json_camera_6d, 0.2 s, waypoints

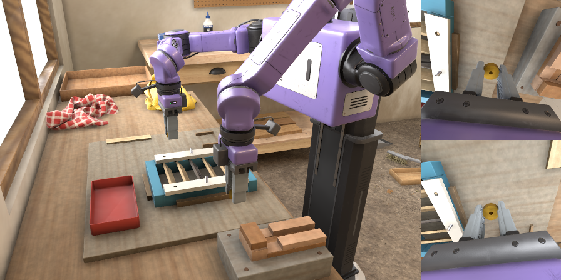R -113 -22 1060, 1 91 42, -32 -39 86, 27. L 54 111 771, 0 90 43, 32 40 -86, 27. Base. Camera 1309, -1 -91 -42
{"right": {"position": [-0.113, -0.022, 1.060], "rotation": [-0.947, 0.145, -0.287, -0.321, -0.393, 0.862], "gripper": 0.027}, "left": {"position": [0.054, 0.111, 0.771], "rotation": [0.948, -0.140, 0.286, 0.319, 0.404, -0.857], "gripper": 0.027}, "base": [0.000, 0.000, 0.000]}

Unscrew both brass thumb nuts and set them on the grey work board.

{"right": {"position": [-0.118, 0.010, 1.080], "rotation": [-0.960, 0.126, -0.250, -0.280, -0.405, 0.870], "gripper": 0.020}, "left": {"position": [0.057, 0.147, 0.782], "rotation": [0.960, -0.125, 0.249, 0.278, 0.404, -0.871], "gripper": 0.020}, "base": [0.000, 0.000, 0.000]}
